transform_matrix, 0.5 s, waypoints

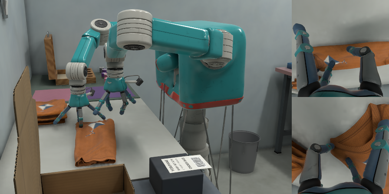R 484 -24 15, 0 1 -100, -4 100 1, 44, tips 0 -29 123, 96 0 108, 0 28 122, -96 0 108. L 355 102 102, 0 0 -100, -54 84 0, 45, tips 0 29 123, 94 0 111, 0 -29 123, -96 0 108. Base. Camera 522 1218 484, -23 -93 -28, -97 24 0
right matrix: -0.999 -0.042 -0.005 0.484 -0.042 0.999 0.008 -0.024 0.005 0.008 -1.000 0.015; gripper: 0.044; thumb: 0.000 -0.029 0.123; index: 0.096 0.000 0.108; middle: 0.000 0.028 0.122; ring: -0.096 0.000 0.108
left matrix: -0.839 -0.544 0.002 0.355 -0.544 0.839 -0.001 0.102 -0.001 -0.002 -1.000 0.102; gripper: 0.045; thumb: 0.000 0.029 0.123; index: 0.094 0.000 0.111; middle: 0.000 -0.029 0.123; ring: -0.096 0.000 0.108
base: 0.000 0.000 0.000

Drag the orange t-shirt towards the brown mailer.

right matrix: -0.999 -0.042 -0.007 0.483 -0.042 0.999 0.004 -0.025 0.007 0.004 -1.000 0.010; gripper: 0.036; thumb: 0.000 -0.024 0.123; index: 0.096 0.000 0.109; middle: 0.000 0.025 0.123
left matrix: -0.833 -0.554 0.003 0.355 -0.554 0.833 -0.001 0.102 -0.002 -0.002 -1.000 0.102; index: 0.096 0.000 0.108; ring: -0.096 0.000 0.109
